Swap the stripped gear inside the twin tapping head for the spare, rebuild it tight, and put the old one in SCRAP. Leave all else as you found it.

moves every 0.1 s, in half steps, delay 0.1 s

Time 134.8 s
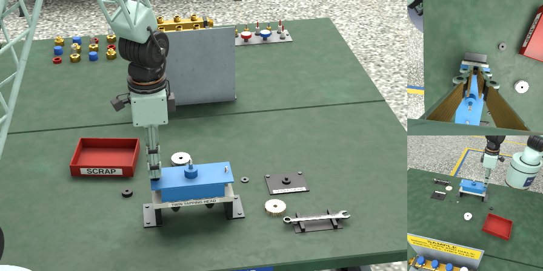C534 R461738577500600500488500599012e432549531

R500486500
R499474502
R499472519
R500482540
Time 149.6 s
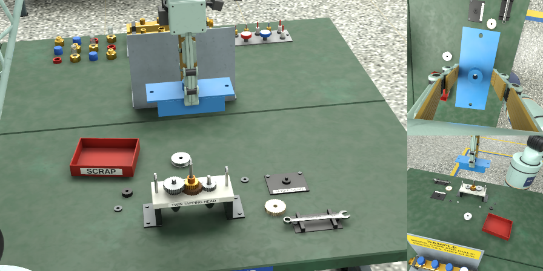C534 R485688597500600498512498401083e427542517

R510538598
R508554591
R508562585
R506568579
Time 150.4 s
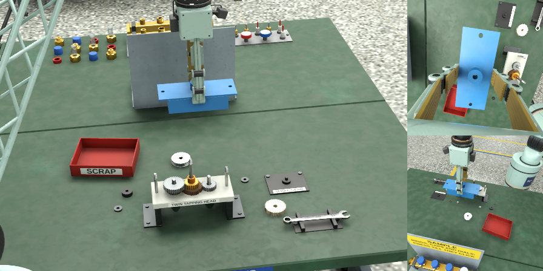C534 R488716634500600498512498401083e439565551

R505582566
R506582564
R506584564
R506586562
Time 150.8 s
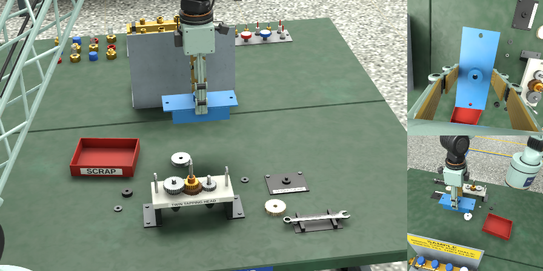C534 R489734648500600498512498401083e443581566

R506588558
R507588556
R505586553
R504582546
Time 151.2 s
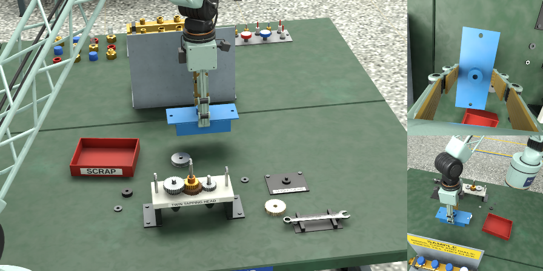C534 R491753660499600498512498401083e447598579

R503568531
R501548513
R500524500
R501506496
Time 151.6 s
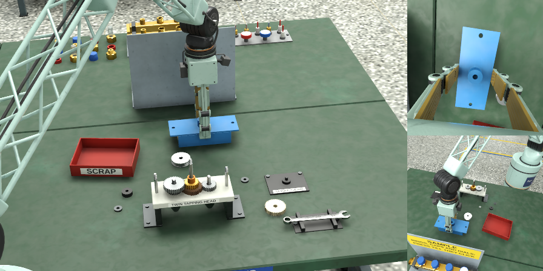C534 R491765665500600500513500401083e448606583

hold
hold
hold
hold
R500502500500502500521
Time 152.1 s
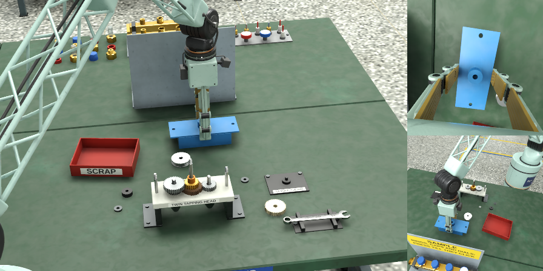C534 R491765664500600500512500401083e449606583

hold
R500502500500500500500
hold
hold
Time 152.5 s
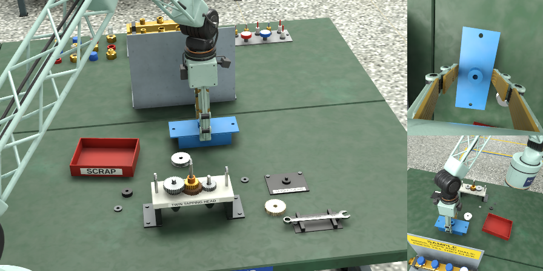C534 R491765664500600500512500401104e449606583

hold
R500498500
R500486500
R500470500
R500448500
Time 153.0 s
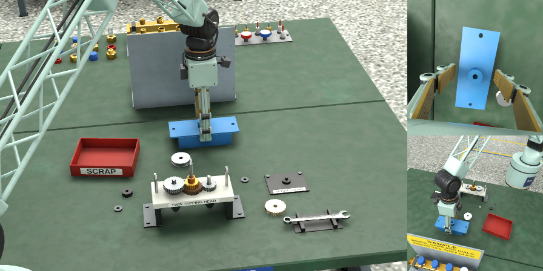C534 R491763664500600500512500401104e448604582

R499432497500500500460
R498424478500500500460
R497426458500500500460
R495432434499500502460
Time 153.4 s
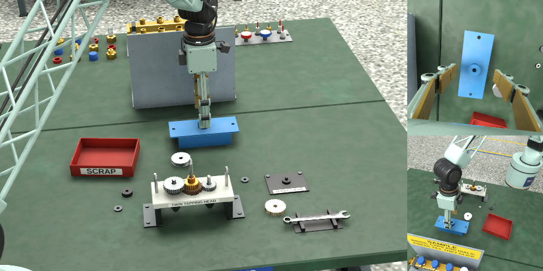C534 R491749661501600500512500401089e445592575

R494440421497500501460
R493448412497500501465
R491452407
R492456403
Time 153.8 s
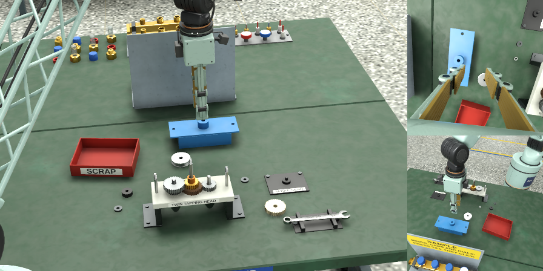C534 R489736644501600502512502401041e443575561

R492460403495500502500
R492464403
R493468401
R491470400
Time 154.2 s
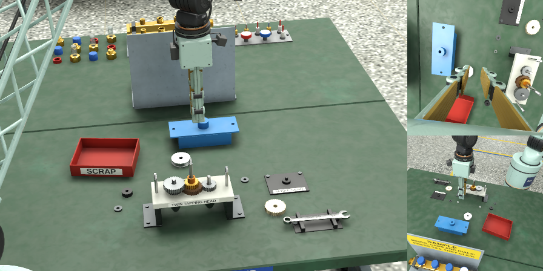C534 R488727623501600502512502401032e440562545

R491474400
R492476398
R490480396
R492490396
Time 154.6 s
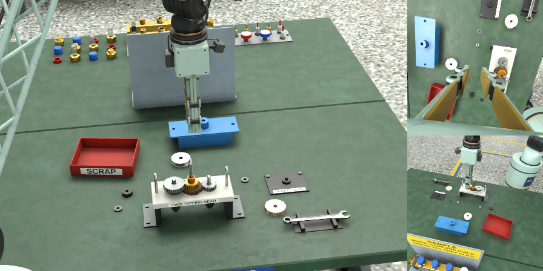C534 R486721601501600502512502401032e437551531

R491500400
R494518421
R496536443
R498552471
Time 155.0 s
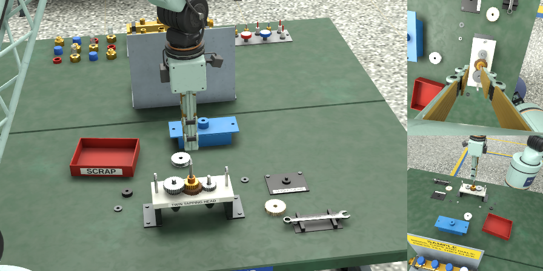C534 R484723582501600502512502401032e437547523

R499558491
R500550500
R500534500
R499516497
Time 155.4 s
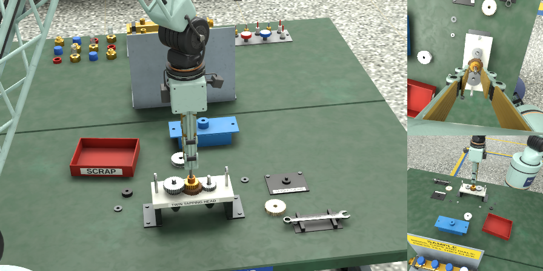C534 R484734580500600500512500401032e442552529

R500506500
hold
hold
R500486500
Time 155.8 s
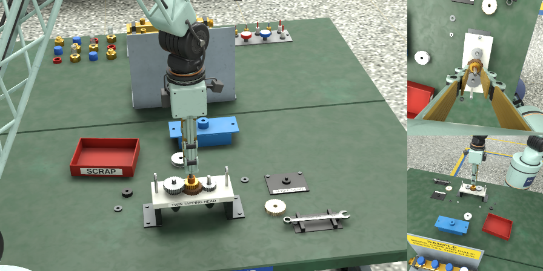C534 R484735580500600500512500401032e442553529

R500470500
R498456499
R500454500
R500468500
